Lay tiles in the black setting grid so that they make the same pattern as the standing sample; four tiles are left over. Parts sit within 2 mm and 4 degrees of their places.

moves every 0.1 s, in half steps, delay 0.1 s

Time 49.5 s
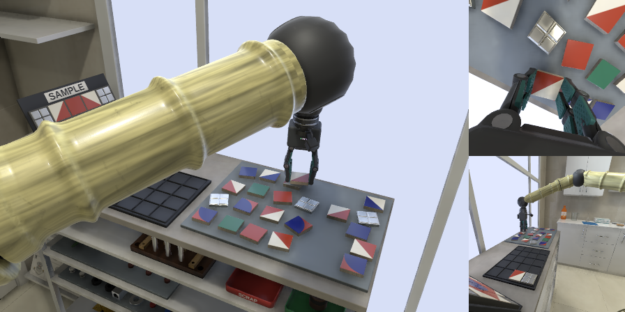C530 R538644481501600499402501522048e519534373

R375498525499508503500e471472532
R374498528499508503500e469476533
R376500527500508500500e466478536
R376498527500508500500e461478540
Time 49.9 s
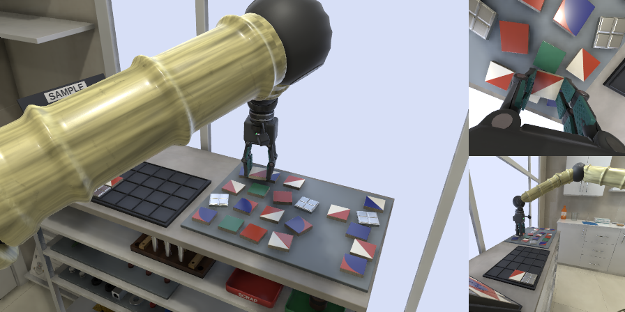C530 R511644487501600499404501528048e512528381

R376496527501510502500e458478543
R376496527501510502500e453476545
R375498525501508502500e449478547
R377498526500508500500e447484547
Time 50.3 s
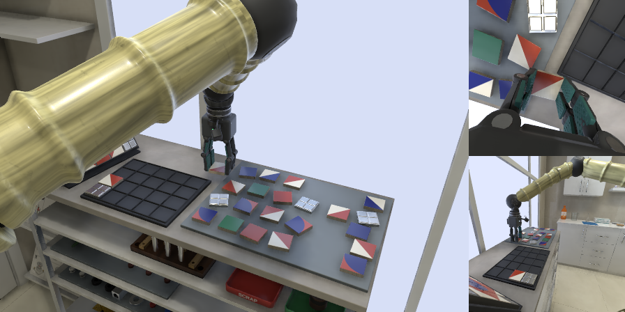C530 R484644493501600500406501535048e502523391

R377498526500508500500e443486549
R377498526500508500500e440488550
R381498525500508500500e439490548
R393500522501508502500
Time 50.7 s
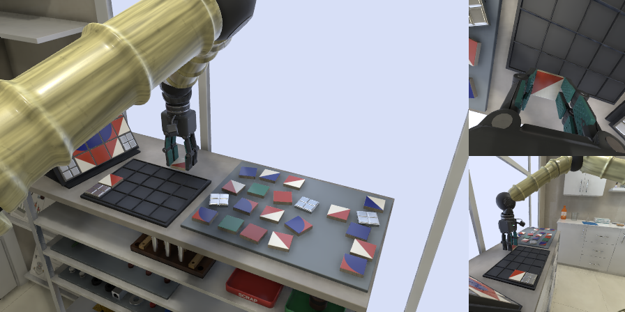C530 R457643498501600499409501541048e488520402

R407502519501506502500
R426504514500504500500
R445504512500504500500e470504522
R464508507
